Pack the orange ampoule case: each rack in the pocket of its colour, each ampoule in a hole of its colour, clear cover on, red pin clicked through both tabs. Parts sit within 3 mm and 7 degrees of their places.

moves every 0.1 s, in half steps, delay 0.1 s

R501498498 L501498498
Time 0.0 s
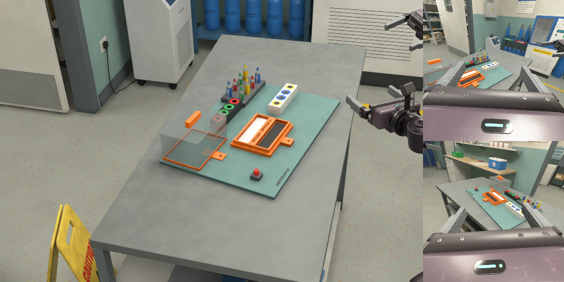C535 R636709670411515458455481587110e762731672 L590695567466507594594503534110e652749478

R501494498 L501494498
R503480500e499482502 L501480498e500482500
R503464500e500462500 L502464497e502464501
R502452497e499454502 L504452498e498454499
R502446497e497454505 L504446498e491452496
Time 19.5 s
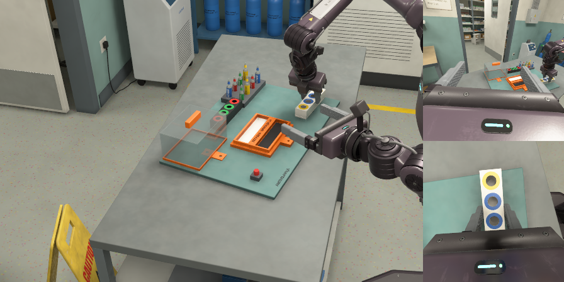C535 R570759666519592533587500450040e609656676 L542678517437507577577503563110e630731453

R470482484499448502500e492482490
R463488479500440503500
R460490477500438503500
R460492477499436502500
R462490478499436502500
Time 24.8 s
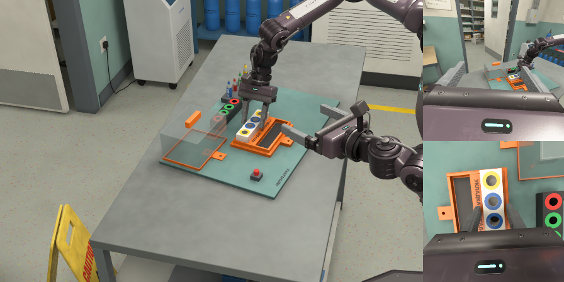C535 R520758629482592466412500548050e600663671 L542678516437507577577503563110e630731453

R491462513500500500503
R473464535
R456478552499500502505
R446498567496500502500
R444512570496500502507e460528470
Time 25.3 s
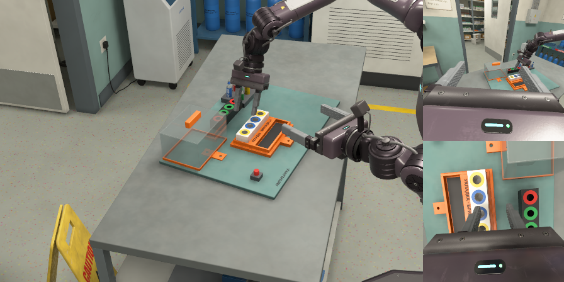C535 R511752640481592465412500548055e597661668 L542678516437507577577503563110e630731453

R446516570
R454514558499500502500
R465508544498500503500
R480502525
R495500511
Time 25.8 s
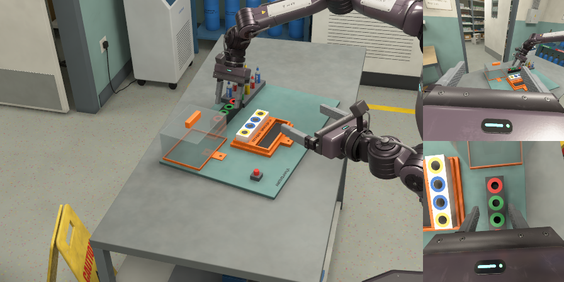C535 R499755654480591463412500547057e587668659 L542678516437507577577503563110e630731453

hold
hold
hold
R503510500
R506522499500502500500
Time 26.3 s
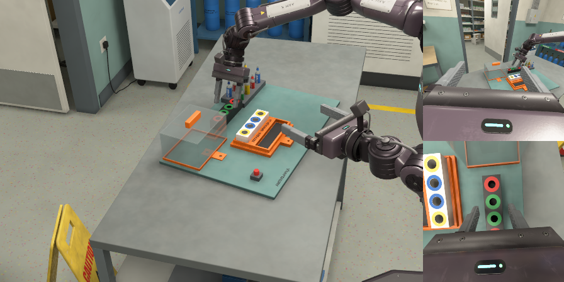C535 R499756654480591463412500548057e587669659 L542678516437507577577503563110e630731453

R506528499
R503524500
R503514500
hold
R503498500
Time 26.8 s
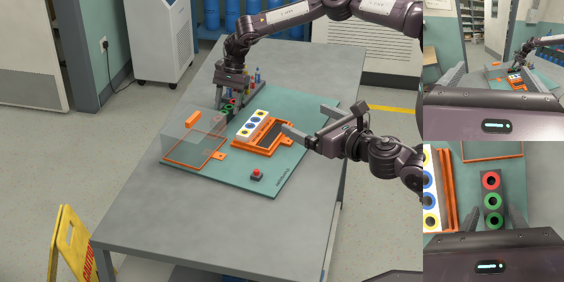C535 R499762654480591463412500548057e587672659 L542678516437507577577503563110e630731453

R503498500502500501478
hold
hold
hold
hold
hold
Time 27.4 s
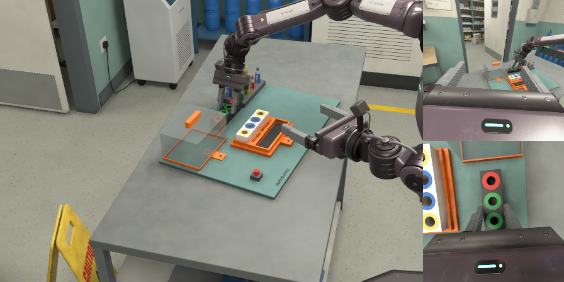C535 R499762654480591464412500548040e587672659 L542678516437507577577503563110e630731453

hold
R503498500500500500494
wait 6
R503478500
R507458497
R523442482
R542440464500500503500
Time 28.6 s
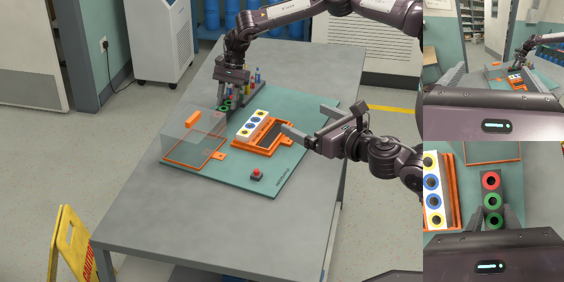C535 R501754652479591464412499548040e590666662 L542678517437507577577503563110e630731453

R561452447502500504500
R573470437505500503500
R578480430505500503500
R577482427503498502500
R576482429503498502500
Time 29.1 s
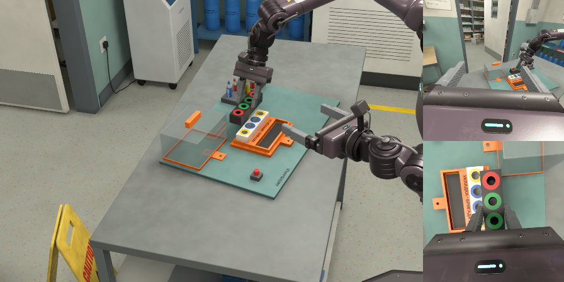C535 R519746636476591468413494548040e607660676 L542677517437507577577503563110e630731453

R575486430505500503500
R568506440502500504500
R556528451500498503500
R531542473
R510542492500500500500
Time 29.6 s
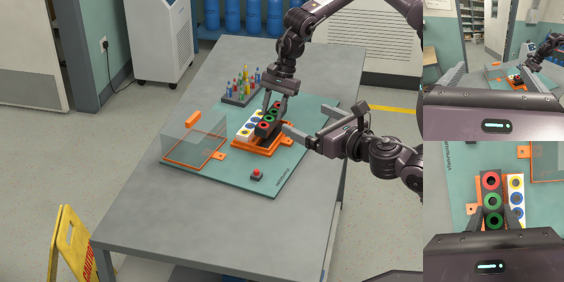C535 R535750621473592470413490548040e614663680 L542677516437507577577503563110e630731453

R501524498
R503506500
hold
hold
R502500501502500501500
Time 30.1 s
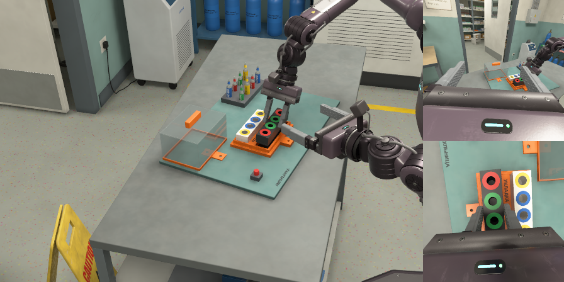C535 R535753621473592470413490548040e613664680 L542677516437507577577503563110e630731453

R500504500503500500500
R501506498
R503506500
R505502496
R505502493
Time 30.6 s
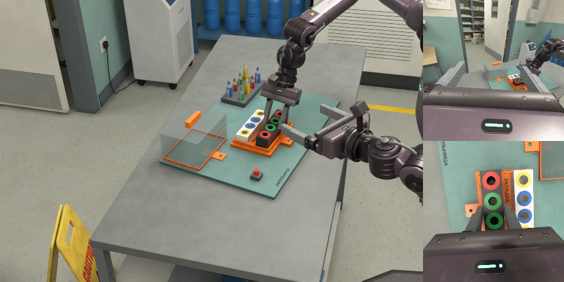C535 R535755621474592471413490548040e612664679 L542678516437507577577503563110e630731453

R502504497497500498500
R502508501493500493500
R500514503490500490500
R499516504491500492500
R502510504493500495500
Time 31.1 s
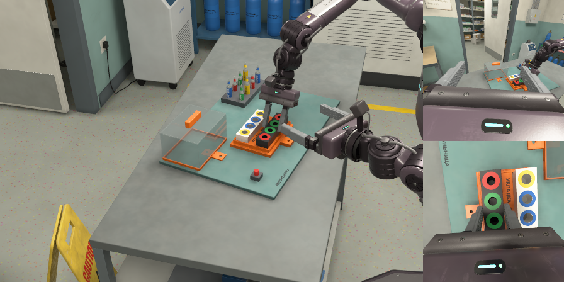C535 R534758621479591465412498548040e610666679 L542678517437507577577503563110e630731453

hold
R502500501
hold
R502500501500500500510
hold
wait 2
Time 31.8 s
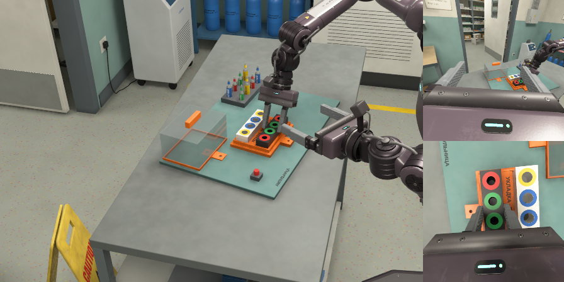C535 R534759621480591464412499548040e610666679 L542678516437507577577503563110e630731453

hold
hold
R501494498
R501480498e496486495
R500464503500504500500
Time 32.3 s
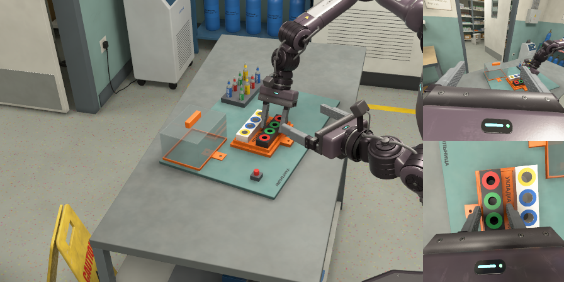C535 R534757621480591464412500548050e610665679 L542678517437507577577503563110e630731453

R496454524502514501497
R489452548500528500500
R479464576500542500500
R474480594500554500500
R472486600499558502493
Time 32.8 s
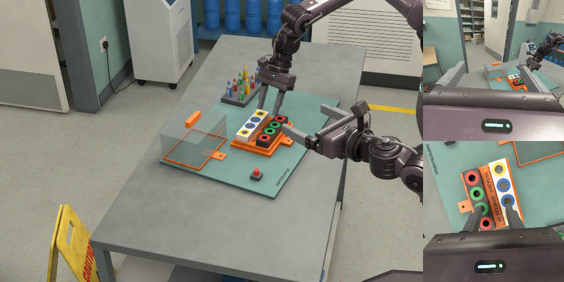C535 R530747637470591472431499573047e619664682 L542677516437507577577503563110e630731453

R471486602499558502489
R472486603499558502500
R474486601502558501496e508496503
R475486599502558501500e498492499
R475484599500558503496
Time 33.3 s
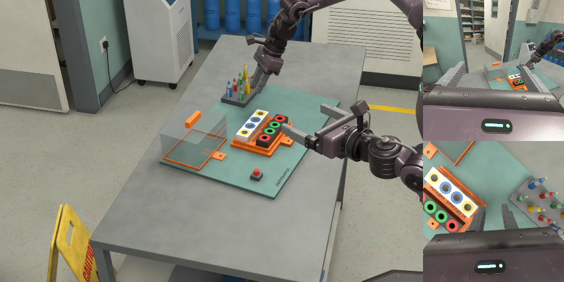C535 R522744665458590492480500598032e623664684 L542677517437507577577503563110e630731453

R478486599499556502500
R479488590500550500500
R487500561502534501500
R494514530502518501500
R500512510502508501500
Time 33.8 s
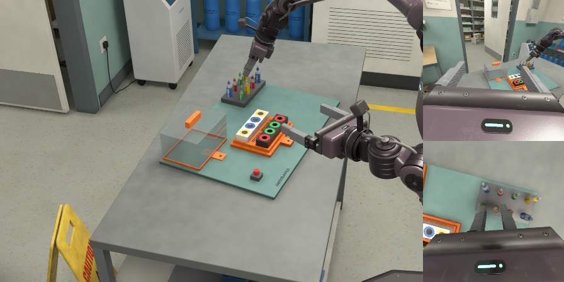C535 R517744685457590508519500598028e620665683 L542678517437507577577503563110e630731453

R502502501
hold
hold
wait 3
R502498497
hold
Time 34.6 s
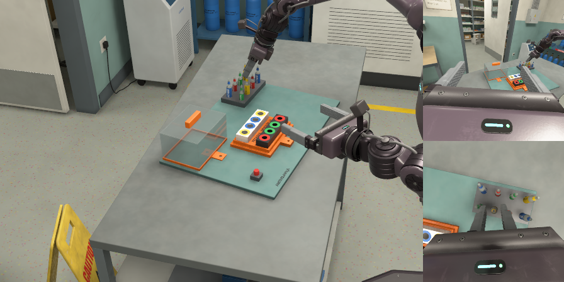C535 R517744685457590509520500598028e620665683 L542678517437507577577503563110e630731453

R501496498
hold
hold
R503514500
R503530500
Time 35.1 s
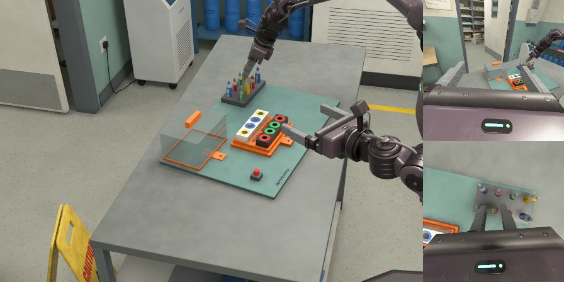C535 R517744685457590509520500598028e619665683 L542677517437507577577503563110e630731453

R503546500
R503554500
R504550498
R504534498
R503516500500500500500
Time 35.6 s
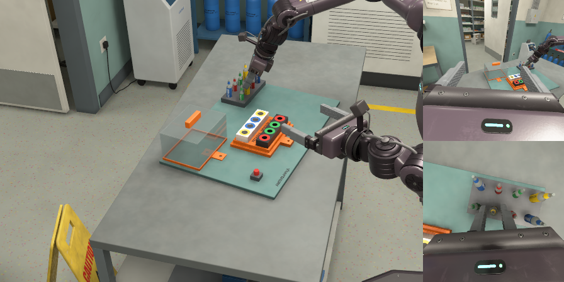C535 R517757685457590509520500598028e617670682 L542678517437507577577503563110e630731453

hold
hold
R502498497500500500488
hold
R501498498
hold
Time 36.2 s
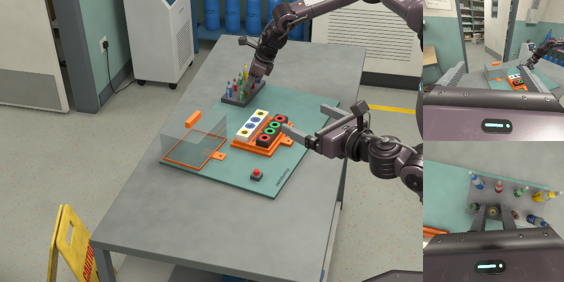C535 R517759685458590509520500598021e617670682 L542678517437507577577503563110e630731453

hold
R501498498500500500497
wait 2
R503480500e497486498
R503460500e504484501
R503438500e504482501
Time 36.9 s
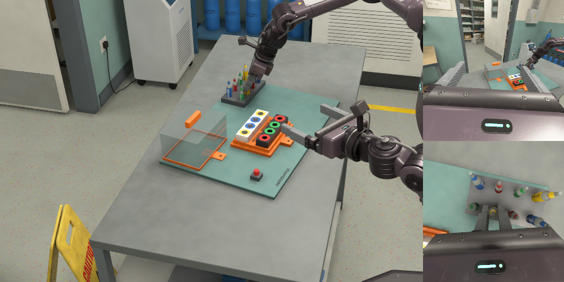C535 R517756685458590509520500598017e618668682 L542677517437507577577503563110e630731453

R502426497
R501418484500498500500
R500422468
R497452437500496500500
R495484409500494500500
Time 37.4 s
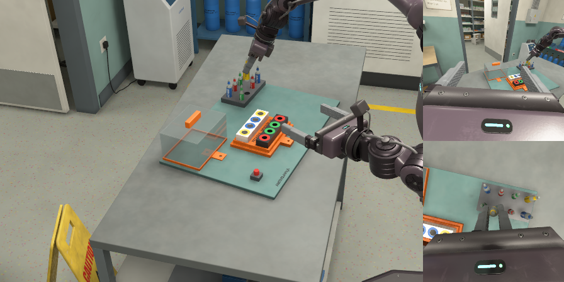C535 R517737680457590508519500598017e619663682 L542677517437507577577503563110e630731453

R495502399500492500500
R493504398500492500500e462488481
R495504399500494500500e462484478
R496502397500494500500
R498504398500492500500
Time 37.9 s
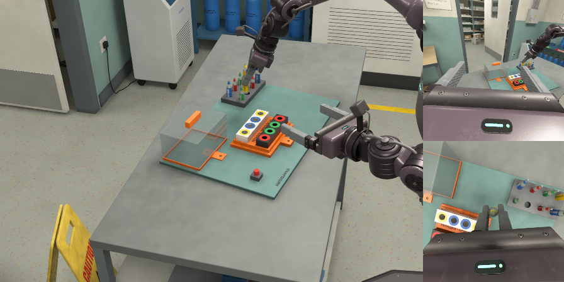C535 R515737653457590506512500599017e610660678 L542678517437507577577503563110e630731453

R496504400500492500500
R495504399500492500500
R495504399500492500500
R497510410500494500500
R499520424500496500500e455498459
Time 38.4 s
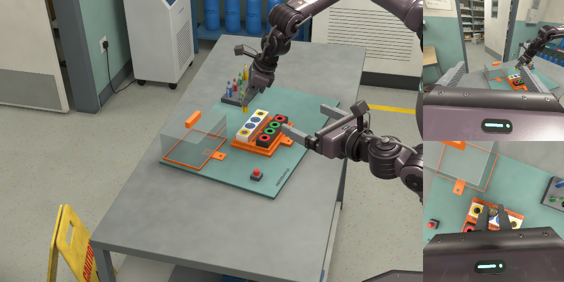C535 R513739625457590503505499600017e597659668 L542678516437507577577503563110e630731453

R499532456
R501534488
R503522502
R503506502
hold
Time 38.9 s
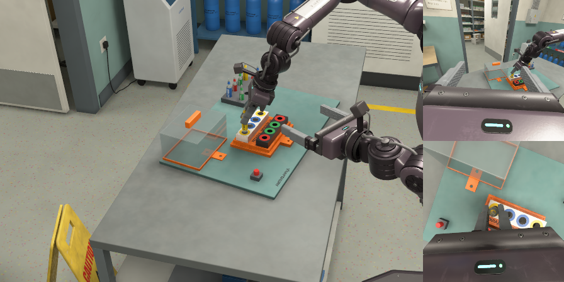C535 R512746617457590503504499600017e593661665 L542678516437507577577503563110e630731453

hold
R502502501500498500500
R502506504
R502510504
R502510504
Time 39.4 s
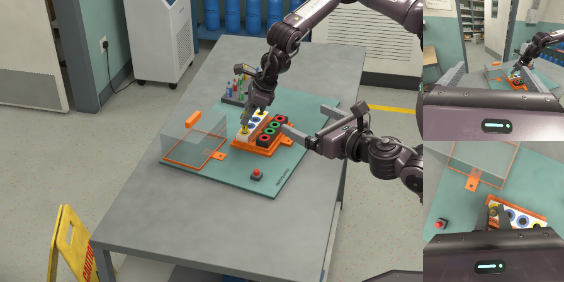C535 R512747617457590502503499600017e593662665 L542678516437507577577503563110e630731453

R503516502
R504522501
R503526500
R502524501
R502514501
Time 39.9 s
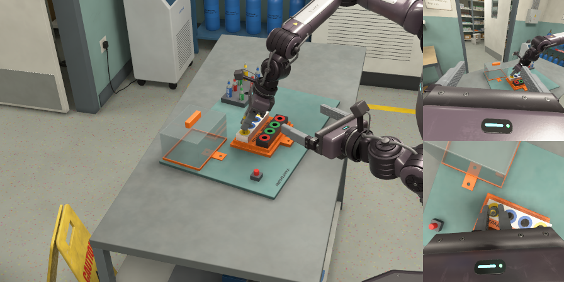C535 R512753617457590502503499600017e592665665 L542678516437507577577503563110e630731453

hold
hold
hold
R502498501500500500508
hold
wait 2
